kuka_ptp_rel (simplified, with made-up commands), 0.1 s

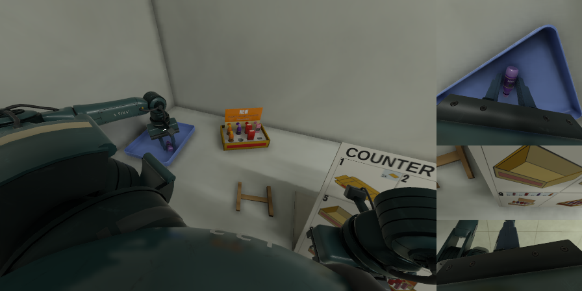R joints 97 28 -98 134 -88 82 -107, 269 -68 91, -1 0 -100, 54 -84 0, 0. L joints 114 106 -123 108 -100 82 -106, 293 529 17, 2 2 -100, -93 37 -1, 31. Torso joints 330. Base. Head 42 44. Camera 91 55 463, 54 48 -69, 67 -74 0

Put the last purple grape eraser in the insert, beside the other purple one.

R: PTP_REL {A1 -0.01, A2 -0.06, A3 -0.01, A4 -0.08, A5 0.02, A6 0.01, A7 -0.03}
R: GRIP(0.3)
L: PTP_REL {A1 0.21, A2 -1.28, A3 -0.22, A4 -4.13, A5 5.36, A6 0.77, A7 -3.54}
